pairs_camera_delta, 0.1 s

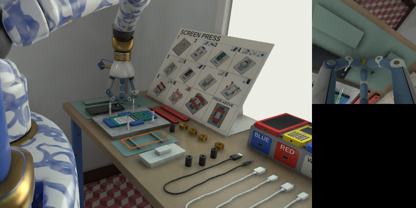R -126 -14 1012, -6 94 35, 82 -15 55, 17, tips 0 -16 133, 15 8 133, -14 8 133. Base. Camera 359, 6 -94 -35

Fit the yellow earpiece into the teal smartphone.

position x=-2 y=+7 z=+4 thumb thumb_x=+0 thumb_y=+0 thumb_z=+0 index index_x=+0 index_y=-1 index_z=+0 middle middle_x=+0 middle_y=+0 middle_z=-1
